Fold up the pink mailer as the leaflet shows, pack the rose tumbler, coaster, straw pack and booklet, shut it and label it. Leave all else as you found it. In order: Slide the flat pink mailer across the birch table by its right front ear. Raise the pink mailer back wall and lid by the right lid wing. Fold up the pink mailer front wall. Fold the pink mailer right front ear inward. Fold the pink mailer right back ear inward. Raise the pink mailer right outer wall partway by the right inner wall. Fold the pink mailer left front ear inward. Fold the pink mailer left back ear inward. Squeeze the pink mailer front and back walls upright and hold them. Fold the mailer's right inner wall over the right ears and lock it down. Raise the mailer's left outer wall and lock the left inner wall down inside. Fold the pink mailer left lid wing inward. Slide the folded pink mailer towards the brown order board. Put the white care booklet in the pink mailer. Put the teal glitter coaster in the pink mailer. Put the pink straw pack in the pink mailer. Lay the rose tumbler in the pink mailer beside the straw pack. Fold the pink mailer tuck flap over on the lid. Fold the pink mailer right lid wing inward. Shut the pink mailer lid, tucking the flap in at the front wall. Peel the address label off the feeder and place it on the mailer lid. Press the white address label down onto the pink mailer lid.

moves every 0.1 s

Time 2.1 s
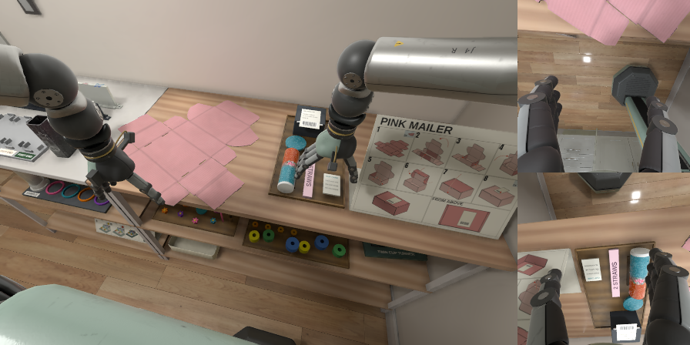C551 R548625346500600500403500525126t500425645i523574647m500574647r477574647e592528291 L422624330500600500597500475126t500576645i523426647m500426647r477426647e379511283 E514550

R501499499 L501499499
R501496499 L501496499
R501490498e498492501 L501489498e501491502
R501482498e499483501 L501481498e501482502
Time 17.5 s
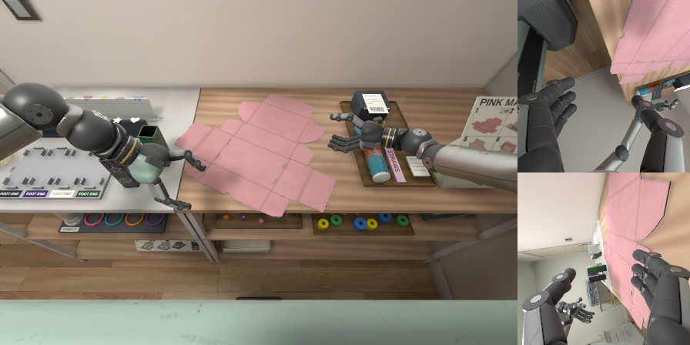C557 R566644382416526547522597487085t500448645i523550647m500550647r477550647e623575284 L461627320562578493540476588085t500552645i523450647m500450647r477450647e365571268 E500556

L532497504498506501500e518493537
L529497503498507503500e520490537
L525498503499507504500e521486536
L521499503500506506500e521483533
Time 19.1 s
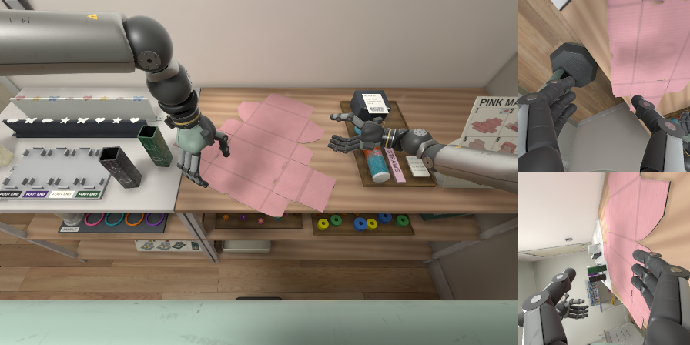C557 R566644381415526547522597487085t500448645i523550647m500550647r477550647e623575284 L471625333517598491563497578085t500552645i523450647m500450647r477450647e397532304 E500556

L487493510504499508500e514480502
L488493509504499507500e513482501
L488493509503499506500e512484501
L489494507503499505500e511487501
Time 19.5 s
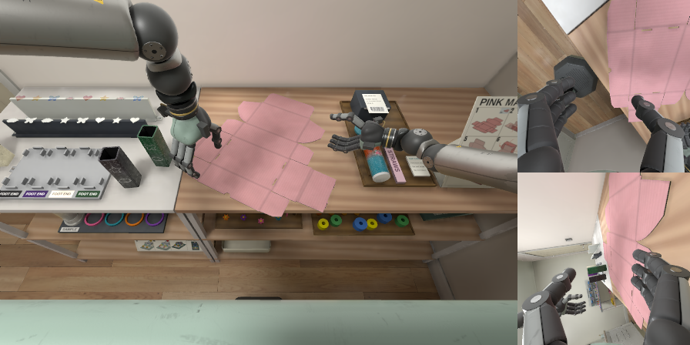C557 R566644381416526547522597487085t500448645i523550647m500550647r477550647e623575284 L465622339505600497561499579085t500552645i523450647m500450647r477450647e402523304 E500556

L491495505502499504500e509490501
L493496504502499504500e507493501
L495496503e506495501
L497497501501500501500
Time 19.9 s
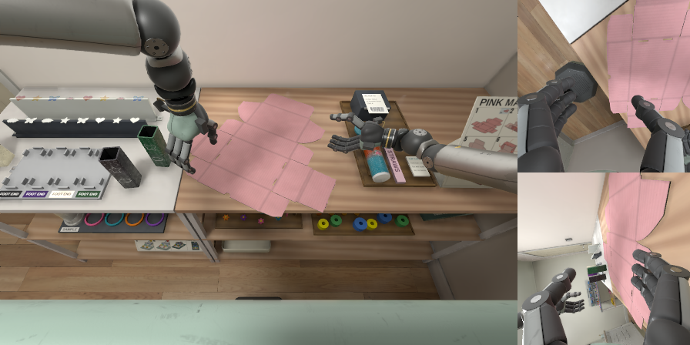C557 R566644381415526547522597487085t500448645i523550647m500550647r477550647e623575284 L463620341500600500561500580085t500552645i523450647m500450647r477450647e404519304 E500556

hold
hold
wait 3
L498500498
L497500498
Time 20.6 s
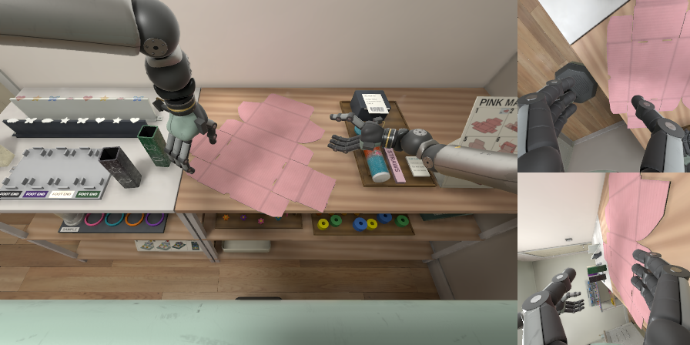C557 R566644381415526547522597487085t500448645i523550647m500550647r477550647e623575284 L463620341500600500561500580085t500552645i523450647m500450647r477450647e404519304 E500556

hold
hold
hold
L504513515500498500500
L509528531500496500500
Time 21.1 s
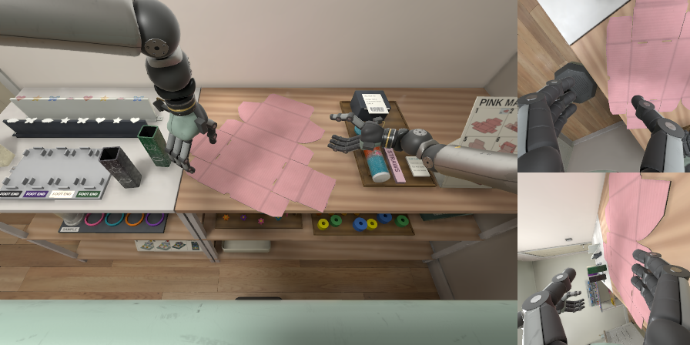C557 R566644382416526547522597488085t500448645i523550647m500550647r477550647e623575284 L463623344500600500560500580085t500552645i523450647m500450647r477450647e406521306 E500556

L511535539500496500500
L510534539501497500500
L510533538501497500500
L509532536501496500500
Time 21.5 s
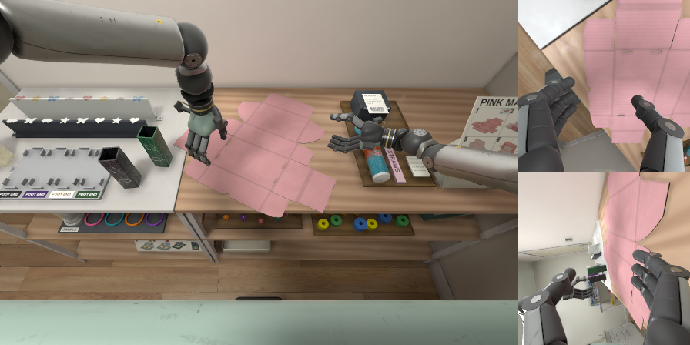C557 R566644381416526547522597487085t500448645i523550647m500550647r477550647e623575283 L468638360500600499555501583085t500552645i523450647m500450647r477450647e420532313 E500556

L510532536501496500500
L509532536501496500500
L509530535501497500500
L508529532501497500500
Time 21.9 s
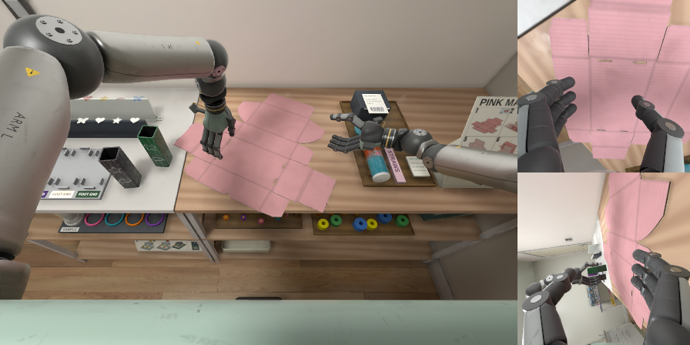C557 R566644381416526547522597487085t500448645i523550647m500550647r477550647e623575283 L473652377500600499551501586085t500552645i523450647m500450647r477450647e438546318 E500556

L506520522
L502507508502499500500
L499499500
hold
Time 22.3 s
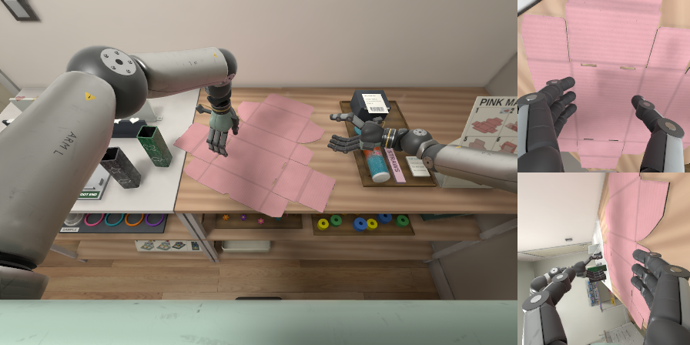C557 R565644381415526547522597487085t500448645i523550647m500550647r477550647e622575283 L475658383499600500549500587085t500552645i523450647m500450647r477450647e447554318 E500556

hold
hold
L499521498e513529497
L498540497500499500500
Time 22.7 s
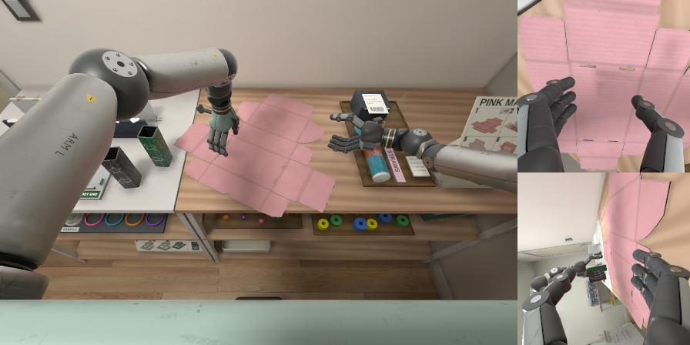C557 R566644381415526547522597487085t500448645i523550647m500550647r477550647e623575284 L475661383500600501549500587085t500552645i523450647m500450647r477450647e448558318 E500556

L498537495
L499519498
L499513497
L499512496
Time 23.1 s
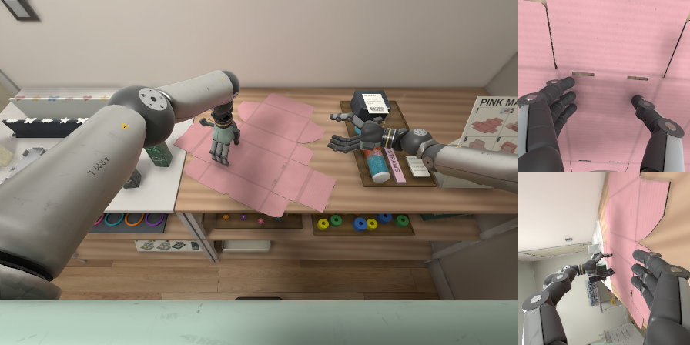C557 R566644381415526547522597487085t500448645i523550647m500550647r477550647e623575283 L475672383500600500548500588085t500552645i523450646m500450647r477450647e454568316 E500556

L498509496
hold
hold
hold
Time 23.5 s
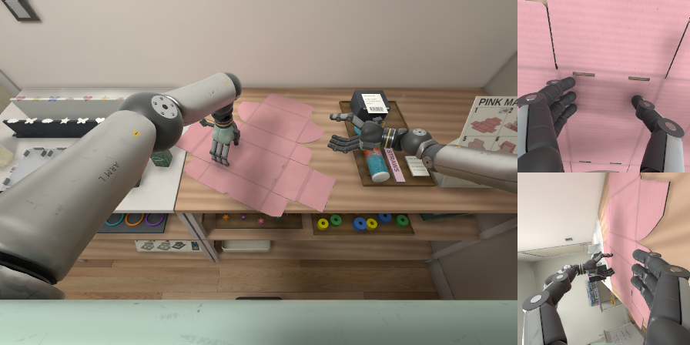C557 R565644382415526547522597488085t500448645i523550647m500550647r477550647e622575284 L475673383499600499548501588084t500552645i523450646m500450646r477450646e456570316 E500556

L505508494501499499500i500498501
L510508491501498499500m500498501r500498501
L514509487501496498500
L514509484501495498500
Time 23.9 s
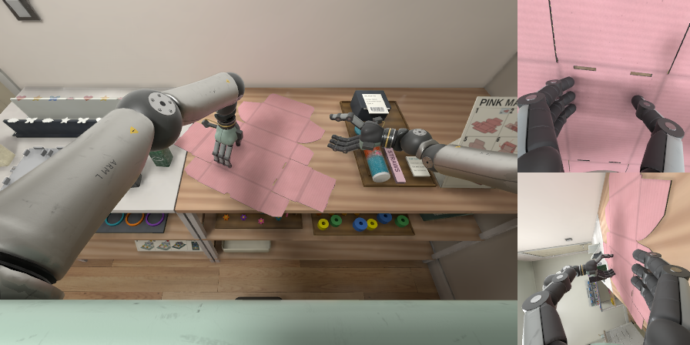C557 R566644382415526547522597488085t500448645i523550647m500550647r477550647e623575284 L478673381498600499545501589086t500552645i523449647m500449647r477449646e456569316 E500556

L514509480501494498500
L512509478501493498500
L510509476501493498500
L508509474501493499500
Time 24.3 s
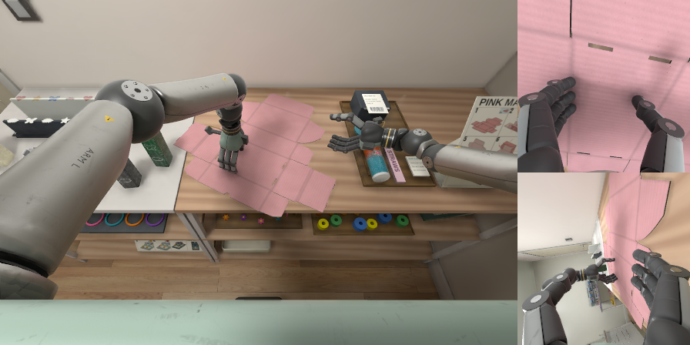C557 R566644382415526547522597487085t500448645i523550647m500550647r477550647e622575284 L482673375499600499538501593085t500553645i523453647m500451647r477449647e449565317 E500556

L506510470501492499500
L504510466501491498500i500493500m500494500r500497500
L501509464501491498500i500494500m500493500r500491501
L499509464501492499500i500493500m500493500r500491500
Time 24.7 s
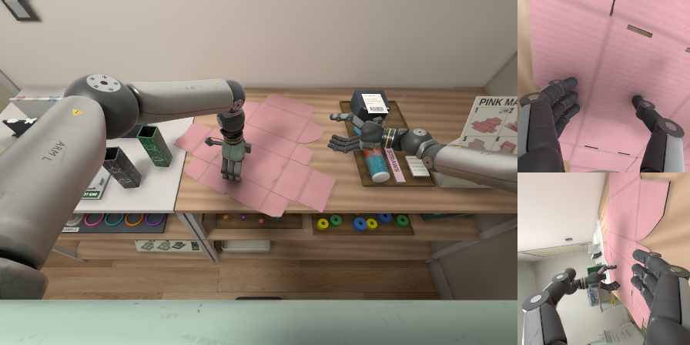C557 R565644382415526547522597488085t500448645i523550647m500550647r477550647e622575284 L483672363499600499527501596083t500553645i523453647m500452647r477455647e438564318 E500556

L498509464501492499500i500492500m500494500r500491500
L497509463501491499500i500492500m500495500r500489500
L496509462501491499500i500492500r500490500
L495509462501492499500t500498500i500491500m500497500r500492500
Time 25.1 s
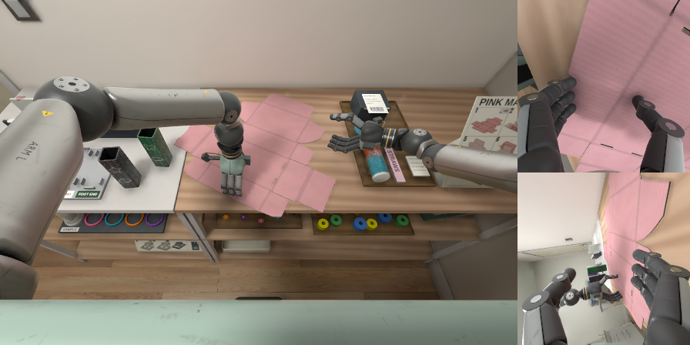C557 R566644382415526547522597487085t500448645i523550647m500550647r477550647e622575284 L483672350499600499514501599086t500554645i523449647m500450646r477449647e427565317 E500556

L494509462501493500500i500498500
L493509463501493500500t500497500i500503500m500496500
L493508466500493500500t500492501i500504500m500501500r500502500
L494508471499494500500t500492501i500501500m500501500r500505500
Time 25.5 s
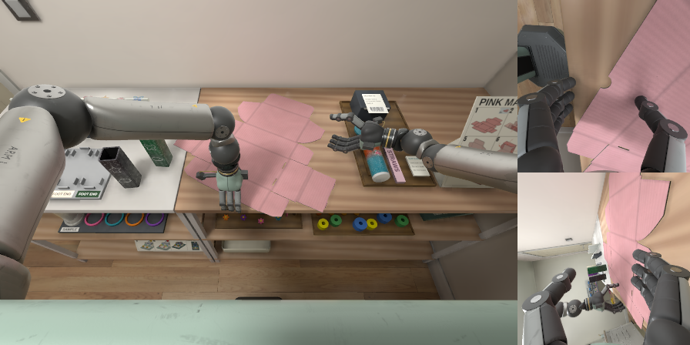C557 R566644382415526547522597488085t500448645i523550647m500550647r477550647e622575284 L481673337500600501504499600092t500557644i523453646m500448647r477444647e419566315 E500556

L495507480t500491501i500496501r500505500
L496506489t500487501i500499500r500503500
Lt500485501m500501500r500502500
Lt500483501
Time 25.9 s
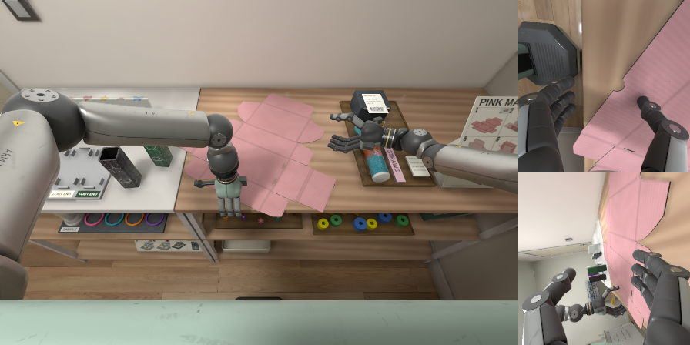C557 R566644382415526547522597487085t500448645i523550647m500550647r477550647e623575284 L480673334500600503501497600094t500560644i523450647m500449647r477449647e417567314 E500556

R499499495500501500500t500502500i500498500m500498500r500498500 L497503494t500482501
R497502475500505500500t500506500i500495500m500495500r500495500 L498493494t500481501
R495504454501510500500t500509500i500492500m500492500r500492500 L499480495t500482501e502487503
R494505441501513500500t500511500i500490500m500490500r500490500 L510466497t500493501
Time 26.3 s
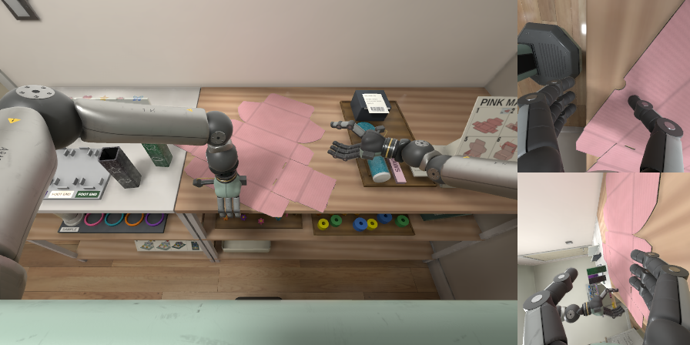C557 R565646371420526554521597486076t500452645i523546647m500546647r477546647e630571275 L480670332500600501501499600078t500544645i523450647m500449647r477449647e417564313 E500556

R493504437501514501500i500489500m500489500r500489500 L523458497t500505501e517474508
R492506435500514501500t500506500i500488500m500488500r500488500e521501457 L521469497t500509500e519479507
R492507435500514501500t500506500i500488500m500488500r500488500 L509487499t500508500
R490507438501514501500t500508500i500488500m500488500r500488500
